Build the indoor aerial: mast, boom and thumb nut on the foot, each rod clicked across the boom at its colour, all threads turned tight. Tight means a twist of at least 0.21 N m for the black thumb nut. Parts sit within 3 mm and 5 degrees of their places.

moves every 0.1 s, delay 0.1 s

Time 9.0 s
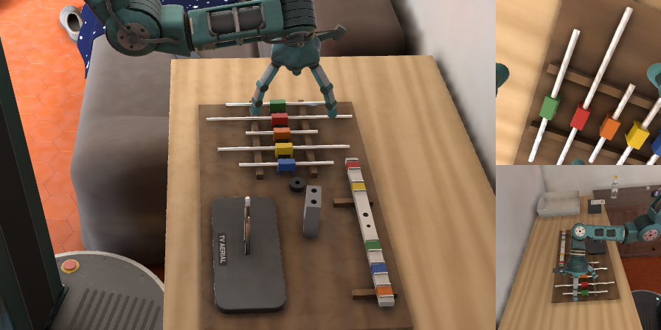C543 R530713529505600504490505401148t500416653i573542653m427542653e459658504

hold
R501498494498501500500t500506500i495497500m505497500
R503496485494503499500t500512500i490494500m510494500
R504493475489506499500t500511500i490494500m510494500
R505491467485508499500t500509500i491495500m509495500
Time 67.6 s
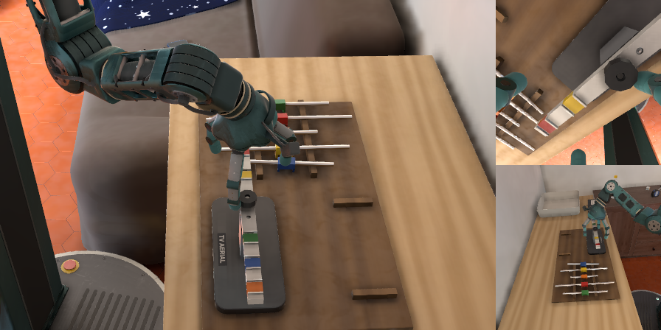C543 R506696459503599515404508472117t500434653i560535652m443533653e440664485

R509500517
R516500512i495497501
R521500505i494497501
R523500496
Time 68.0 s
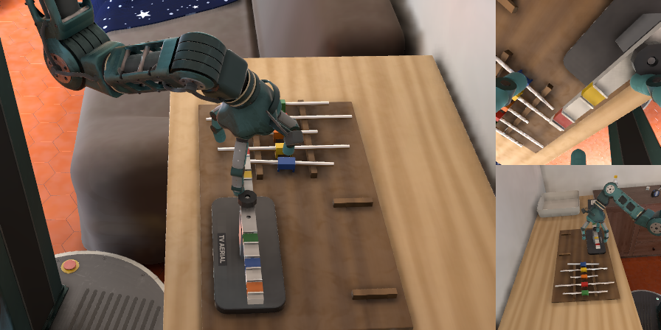C543 R508696466503599515404507473114t500434653i555532652m443533653e439664488

R520501489
R514501483i503502500
R506500480i505503500
R497499481i506503500
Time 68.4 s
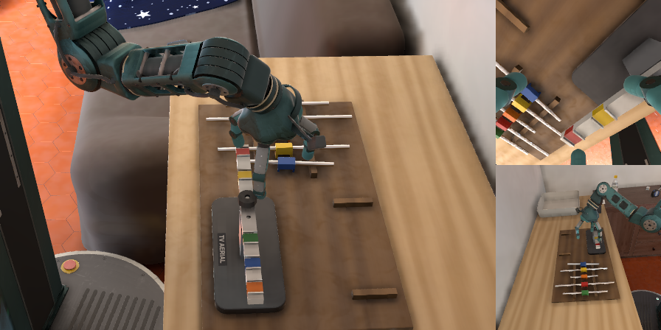C543 R516696461503599515404507472111t500434653i552530653m443533653e445662484

R489500484i507504500
R484500490i505503499
R481500496i505503499
R481500503
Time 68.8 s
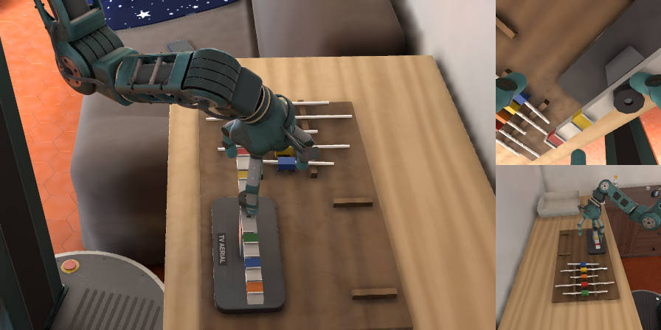C543 R512696456504599515405508471116t500434653i559534653m443533653e445662482

R483500509
R489500514i498499500
R495500517
R503500517
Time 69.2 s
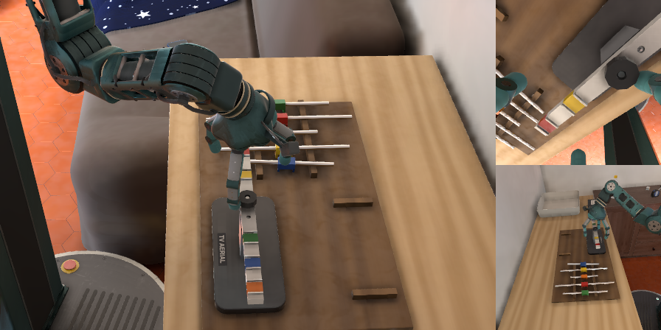C543 R506696460504599515404508472117t500434653i560535652m443533653e440664485

R510501516i496498501
R516500512
R521500506i494496501
R524500497i494496501
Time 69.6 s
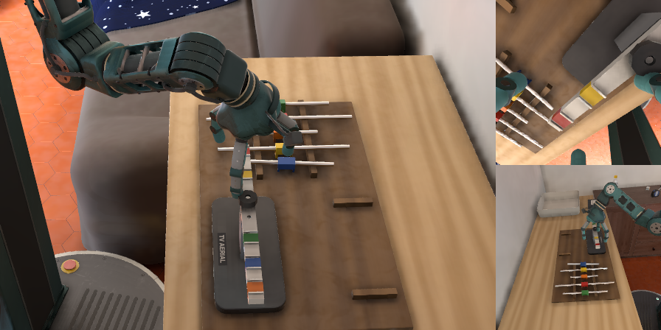C543 R508696466503599515404507473116t500434653i559534652m443533653e439664488

R522501488
R515501482i502501500
R506501480i504503500
R496499481i505503500
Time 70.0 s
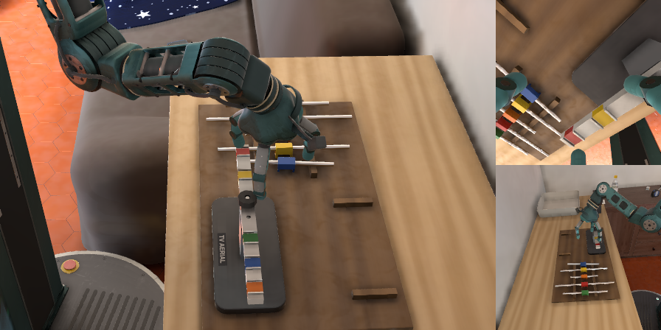C543 R516697461503599515404507472112t500434653i552530653m443533653e445662484

R489499484i506503499
R485500490i505503499
R482501497i505503499
R481500503i503502499
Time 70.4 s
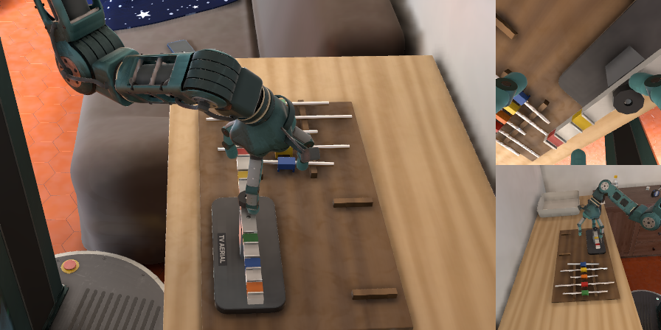C543 R512697456504599515405508471116t500434653i558533653m443533653e445661481

R482500509
R488500514i499499500
R495500517
R504500518i498499501
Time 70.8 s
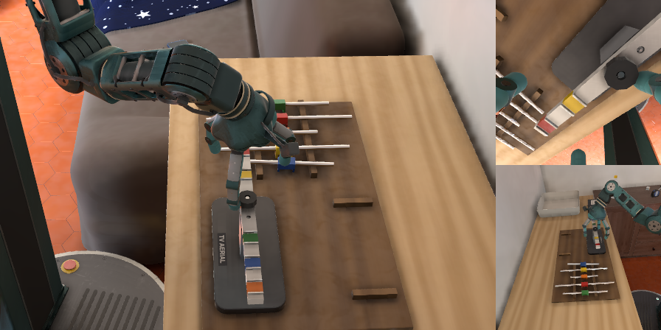C543 R505697459504599515404508472117t500434653i560534652m443533653e440664485

R510500516i497498501
R516500511i494497501
R521500505i493496501
R524500498
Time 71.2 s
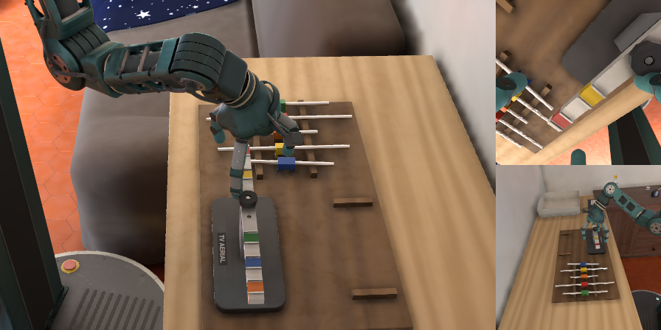C543 R508696465503599515404507473117t500434653i559534652m443533653e439664488

R522501489i499499500
R515501482i502501500
R506501479i504503500
R496500481i505503500
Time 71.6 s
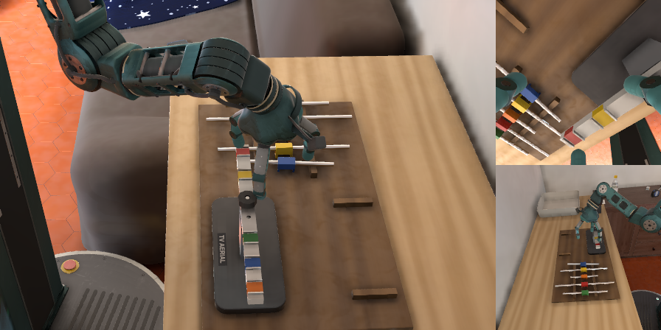C543 R516697461503599515404507472111t500434653i552530653m443533653e445662484

R489499485i506504500
R485499491i505503499
R482500496i505503499
R481500503
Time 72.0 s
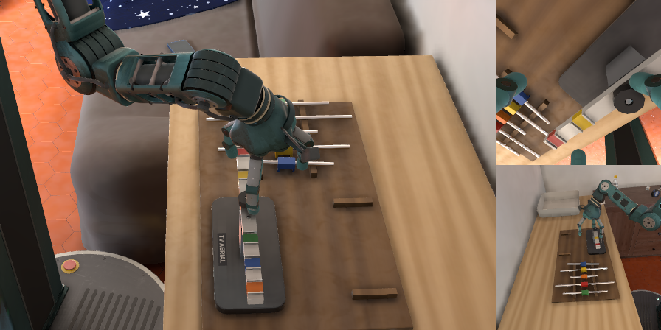C543 R512697456504599515405508471116t500434653i558534653m443533653e445662482

R482500509
R488500514i499499500
R495500517
R504500517i498499500
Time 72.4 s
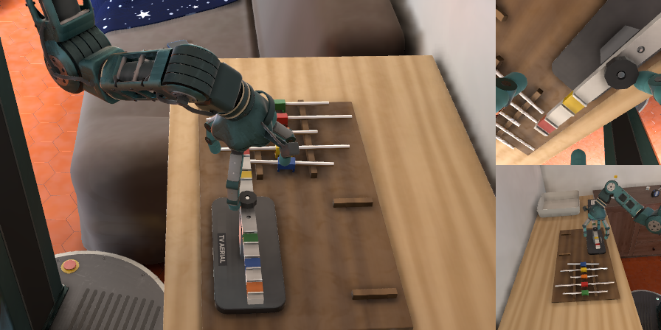C543 R506697459504599515404508472117t500434653i560535652m443533653e440664485

R510501516i497498501
R516500512i494497501
R521500506i493496501
R524500497i493496501
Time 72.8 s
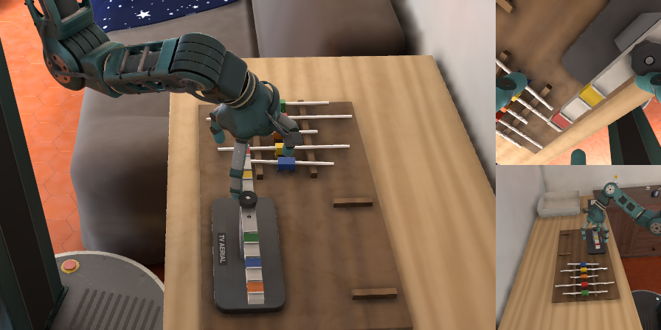C543 R508697465503599515404507473117t500434653i559534652m443533653e439664488

R522501490
R514501490i502501500
Ri504503500
Ri504502500
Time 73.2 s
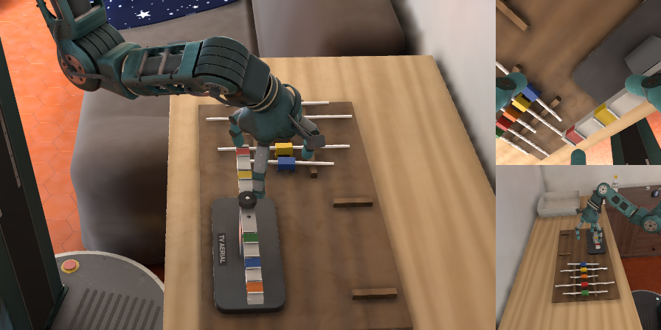C543 R516697463503599515404507472113t500434653i554531653m443533653e445662485

hold
R499500500i504503500
R501501492i505503499
R501501484
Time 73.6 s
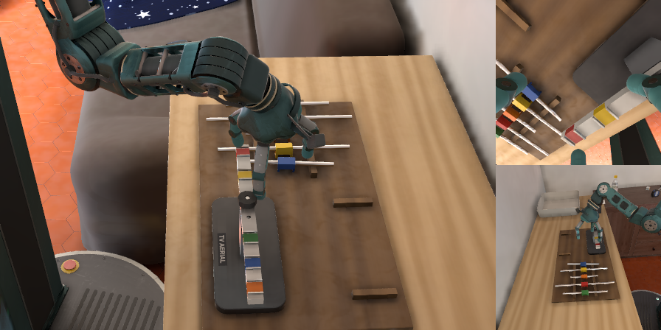C543 R515697463503599515405508471113t500434653i555532653m443533653e445662485

R496500481i506503499
R489500482i507504499
R484500489i506503499
R481500496
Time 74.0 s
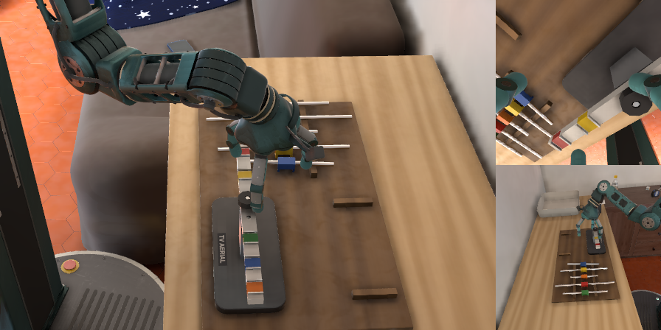C543 R514697456503599516405508471116t500434653i558533653m443533653e446661482

R482500503i501500500
R485500508i498499500
R490500514i497498500
R495500517
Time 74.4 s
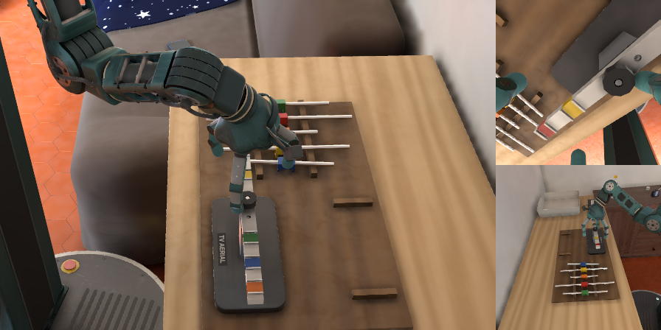C543 R506697458504599515404508472118t500434653i560535652m443533653e441663484

R503500518
R509500516i496498501
R516500512
R521500506i493496502
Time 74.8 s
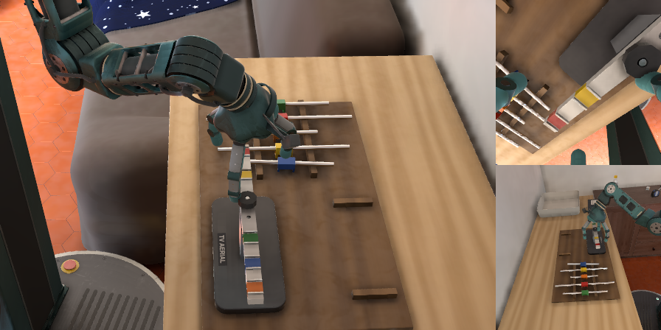C543 R507697464503599515404507473119t500434653i561535652m443533653e439664487

R524500497
R521501489
R514501483
R506501479i504502499
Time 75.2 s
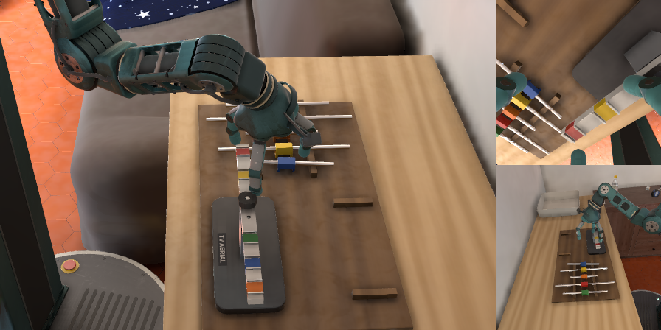C543 R515697464503599515404507472112t500434653i552530654m443533653e444663486

R496499481i505503499
R489499484i507504499
R485500490i506503499
R481501496i506504499
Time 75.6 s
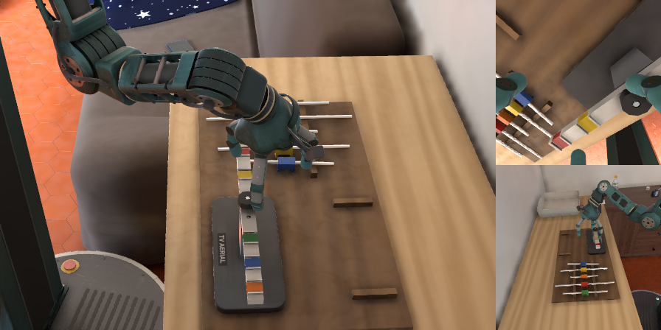C543 R514697456504599515405508471114t500434653i555532653m443533653e446661482

R480500503i503502499
R482500509
R489500514i499499500
R495500516i497498501
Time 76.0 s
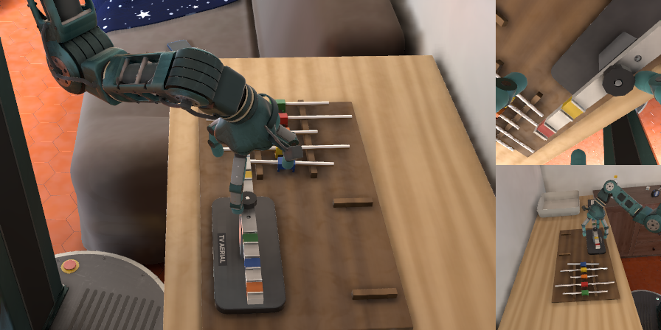C543 R506697458504599516404508472118t500434653i560535652m443533653e441663484

R499500511
hold
Ri496498501
Ri496498500
R499500501
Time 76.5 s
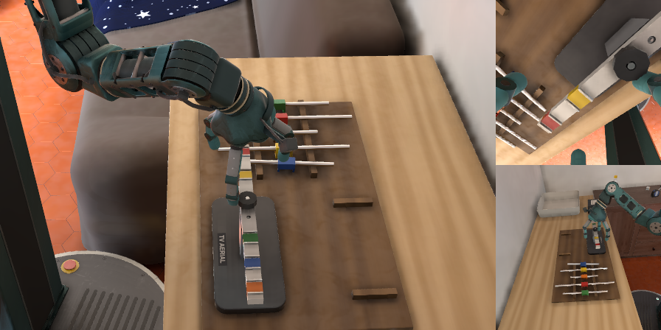C543 R505697461503599515404508472117t500434653i559534653m443533653e439664487

R494503505
R487507510i498499500
R482513516i501500500
R481516518
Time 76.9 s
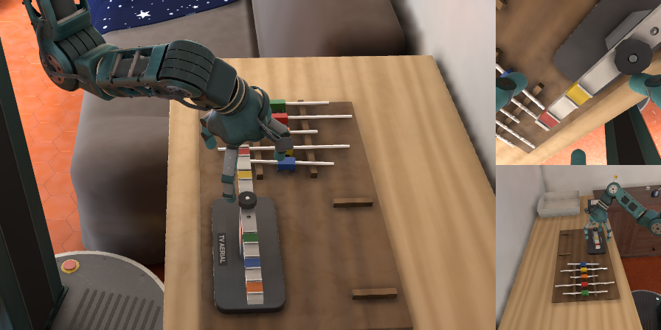C543 R503698463503599515404508472115t500434653i556532652m443533653e436665489

R483516517
R486512513
R491507508
R495503503
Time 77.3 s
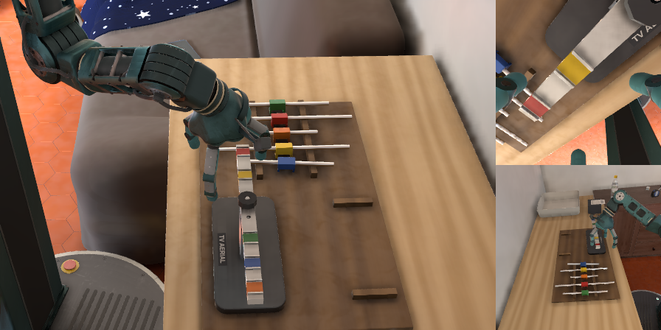C543 R496704470503599515404508472115t500434653i557533652m443533653e428667496

hold
R498500500
hold
R499500500
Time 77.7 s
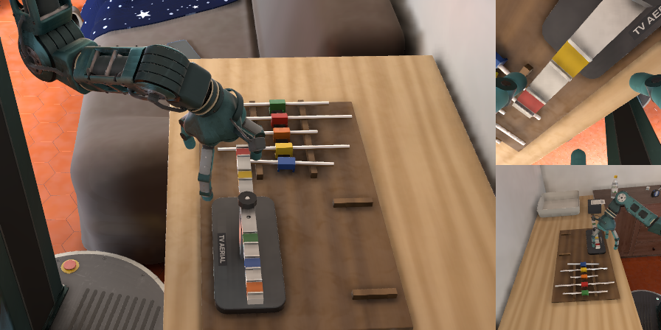C543 R494705471503599515404508472115t500434653i557533652m443533653e426667497

hold
hold
R499500500
R498500500
R498500500
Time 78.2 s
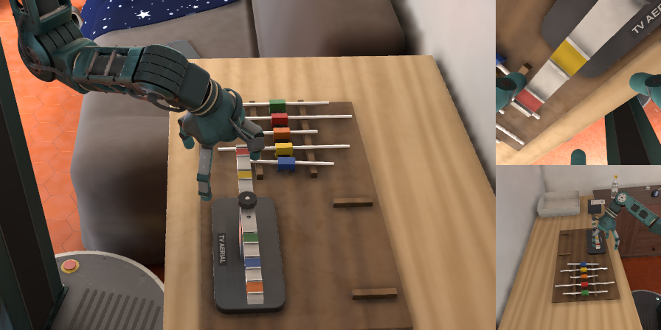C543 R494705471503599515404508472115t500434653i557533652m443533653e426667497

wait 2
R499500500
R498500500
Rt500501500
hold
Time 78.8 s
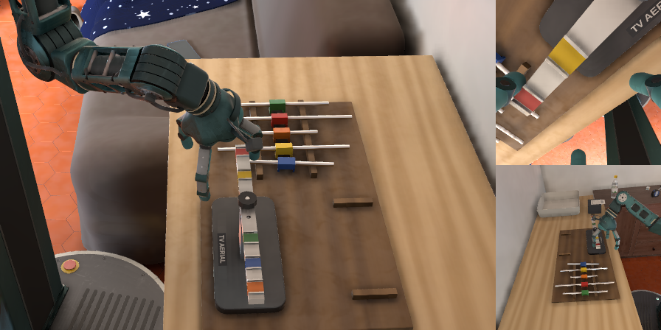C543 R493705471503599515404508472116t500433652i557533652m443533653e425667497

hold
R504491496499497500500t500502500
R508482491498493499500i497499500m502499500
R513476480496488499500t500501500i493496500m507496500
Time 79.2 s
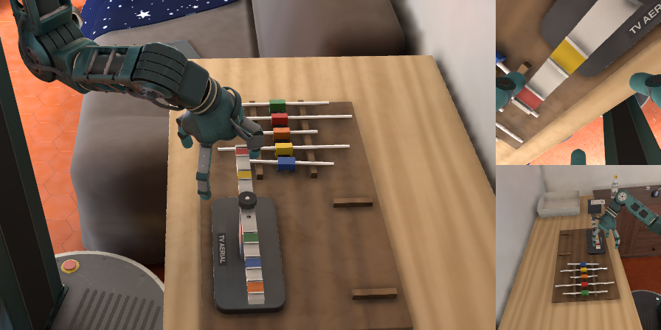C543 R494703470503599515405507469115t500434652i557533652m443533653e426667497

R516476470495485500500i489494500m510494500
R519478462494483500500i489494500m510494500
R520483460494482500500i489494500m510494500
R519490462494482500500i490494500m510494500
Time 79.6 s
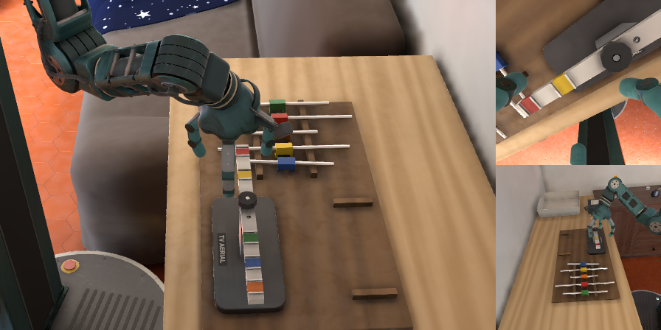C543 R501694457501600508414505449099t500434652i546527652m453527653e438664486

R516497468495483500500i490494500m510494500
R510503479496487500500i490494500m510494500
R505507490497491500500i490494500m511494500
R502506497498495501500t500503500i494496500m507496500
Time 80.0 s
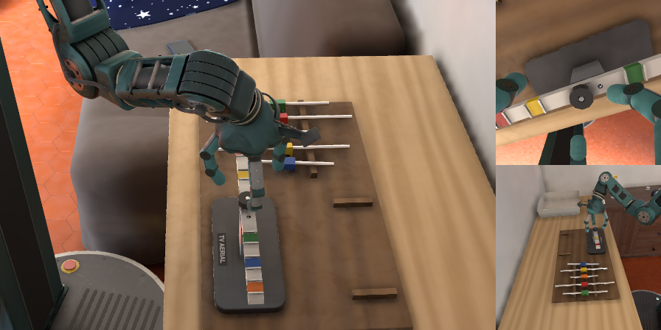C543 R507693445500600502427501431081t500434652i534520653m465520653e448659475

R501502499499498500500t500513500i496497499m505497499
R500500500t500508500i499499500m502499500
Rt500510500i497498500m503498500
Rt500510500
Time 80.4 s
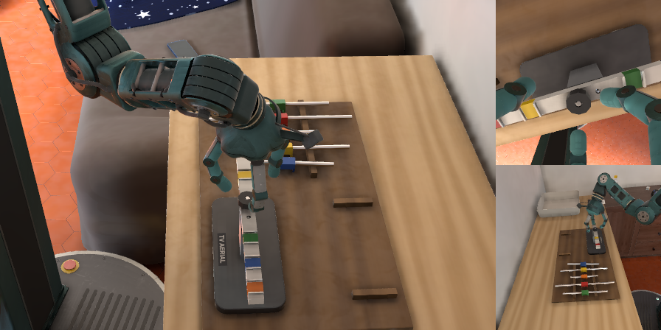C543 R507694445500600500430500429066t500443652i529517652m471517652e449658475

R500503500500497500500t500512500
R499507500500491500500t500512500
R500510500499487500500t500512500
R500511500500486500500t500512500
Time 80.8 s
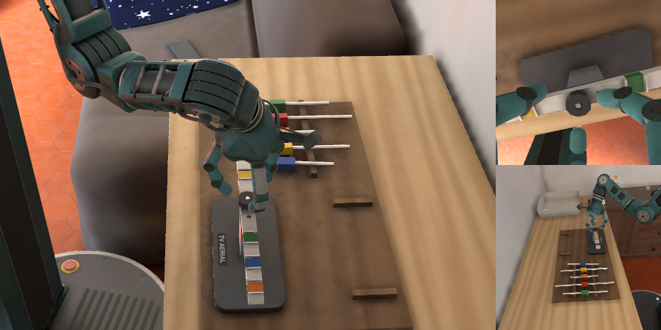C543 R507696445500600500436500423054t500457653i527516652m473516652e449658474

R500510501500489500500t500503500i498499500m503498500
R500507500t500510497i485492494m515491494
R500504500t500503500i500500501m501500500
Rt500506498i495497498m504497498
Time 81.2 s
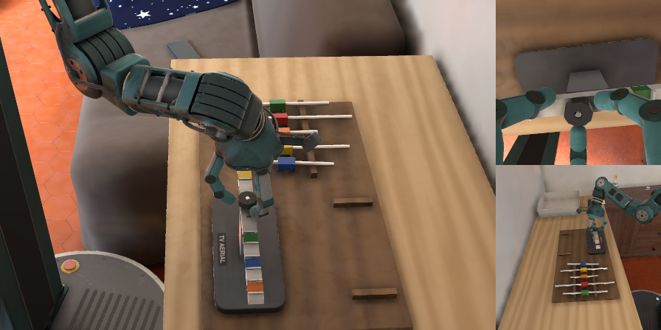C543 R507700445500600500446500416036t500468651i520512650m480511650e450657474

Rt500500502i508504503m492505503
Rt500501501i499500501m500500502
Rt500506501i495497501m505497501
Rt500512500i491495500m509495500
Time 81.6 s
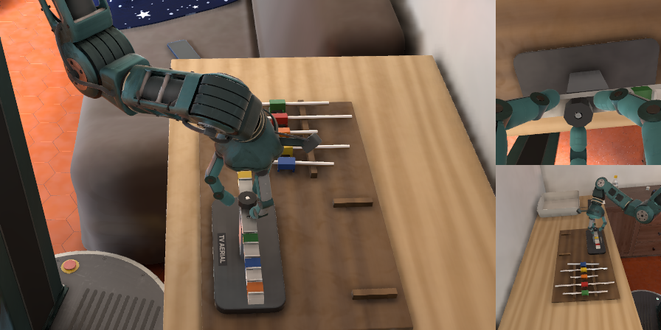C543 R507700445500600500445500416039t500470652i523513652m477514653e450657474

Rt500512500i496498500m505497500
Rt500505500m499500500
Rt500505497i491495496m509495496
Rt500516491i477487486m524486486
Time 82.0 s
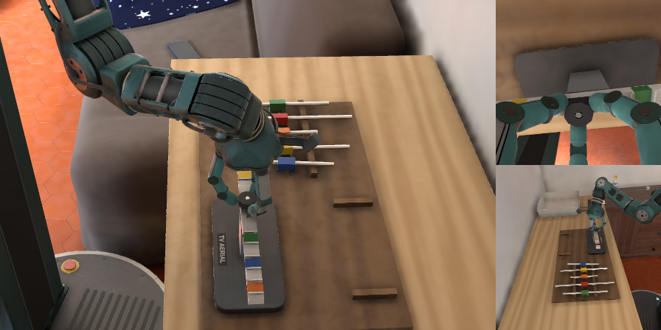C543 R507700445500600500445500416026t500479653i519511653m481511653e450657474

Rt500526485i466481475m534480475
R500500500500504500500t500528483i464479471m536479471
R500499500500521500500
R500499500500538500500m535480472
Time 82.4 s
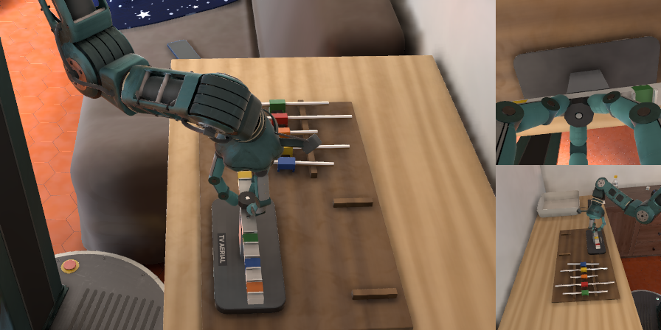C543 R507700445500600500441500419022t500481651i517510652m484509652e450658474

R500499499500547500500i464480472
R500499500500549500500
R499499500499549500500
R499499500499549500500
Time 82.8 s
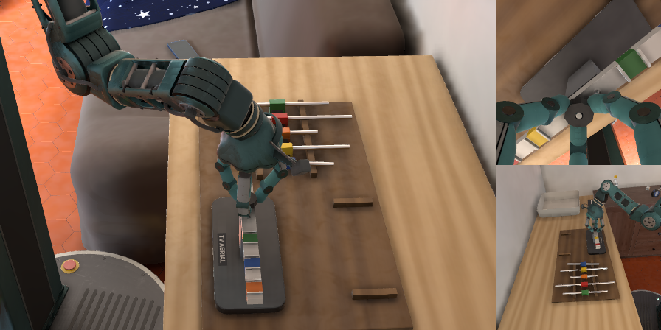C543 R507700445499600500404499472021t500481651i517510652m484509652e444662481

R499499499500549500500
R499499500500545499500
R499499500499528499500
hold
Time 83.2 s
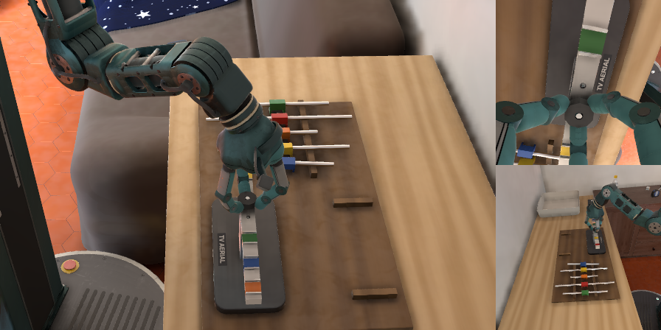C543 R507700445500600500406500535022t500481651i517510652m484509652e440664487

R499499500500503500500i464480471m536481472
Rm536481472
Rm536481472
Rt500520489i473485482m527486482
Rt500506497i491495496m509495496
